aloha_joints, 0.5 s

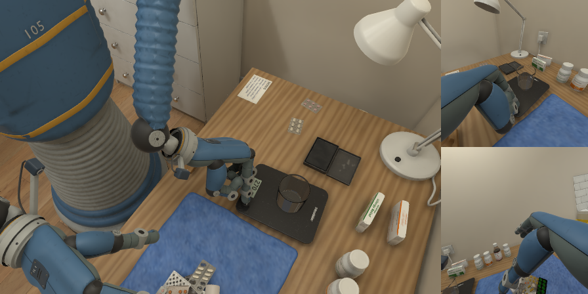R joints 128 21 0 121 -21 68 38, 757 -297 229, 63 53 -57, 77 -51 37, 154, tips 26 -17 196, 37 167 199, 7 168 200, -22 168 194. L joints 106 -12 38 81 77 67 -2, 777 -11 52, 44 -17 -88, -36 -93 0, 0, tips 37 -69 129, 32 -77 198, 10 -70 120, -18 -64 107. Torso joints 248. Camera 923 -336 809, -31 47 -83, 85 53 -2
[1.851, -0.209, 0.658, 1.422, 1.342, 1.167, -0.039, 0.00, 0.037, -0.069, 0.129, 0.032, -0.077, 0.198, 0.010, -0.070, 0.120, -0.018, -0.064, 0.107, 2.229, 0.371, -0.004, 2.115, -0.374, 1.187, 0.670, 1.00, 0.026, -0.017, 0.196, 0.037, 0.167, 0.199, 0.007, 0.168, 0.200, -0.022, 0.168, 0.194, 0.248]

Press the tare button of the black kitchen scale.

[2.040, -0.137, 0.741, 1.605, 1.414, 1.218, -0.059, 0.00, 0.037, -0.070, 0.129, 0.032, -0.078, 0.198, 0.011, -0.070, 0.120, -0.019, -0.064, 0.106, 2.229, 0.371, -0.004, 2.117, -0.374, 1.189, 0.670, 1.00, 0.026, -0.017, 0.196, 0.037, 0.167, 0.199, 0.007, 0.168, 0.200, -0.022, 0.168, 0.194, 0.248]
